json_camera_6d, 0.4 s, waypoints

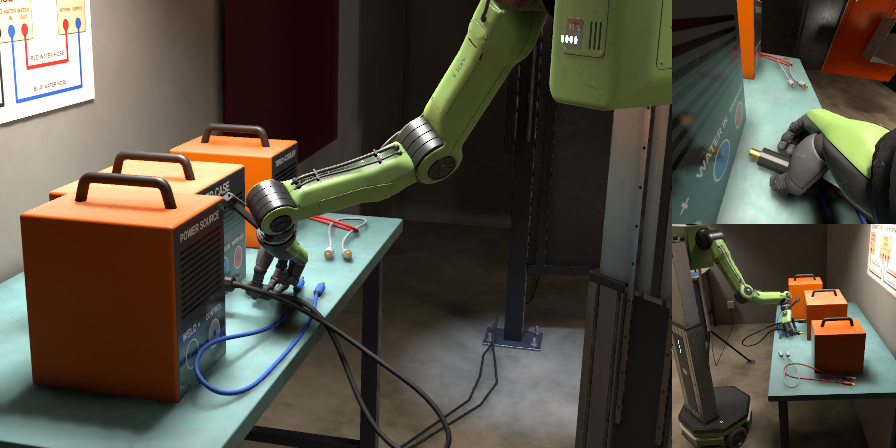R -123 115 1715, -35 85 40, 56 -15 81, 38, tips 15 20 124, 24 73 126, 7 73 125, -10 40 66. Base. Camera 588, 1 -96 -27
{"arm": {"position": [-0.123, 0.115, 1.715], "rotation": [-0.748, -0.509, 0.426, 0.564, -0.149, 0.812], "gripper": 0.038, "thumb": [0.015, 0.020, 0.124], "index": [0.024, 0.073, 0.126], "middle": [0.007, 0.073, 0.125], "ring": [-0.010, 0.040, 0.066]}, "base": [0.000, 0.000, 0.000]}

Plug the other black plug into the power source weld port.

{"arm": {"position": [-0.123, 0.116, 1.715], "rotation": [-0.748, -0.509, 0.426, 0.564, -0.148, 0.813], "gripper": 0.024, "thumb": [0.015, 0.027, 0.124], "index": [0.024, 0.063, 0.126], "middle": [0.006, 0.066, 0.126], "ring": [-0.010, 0.041, 0.066]}, "base": [0.000, 0.000, 0.000]}
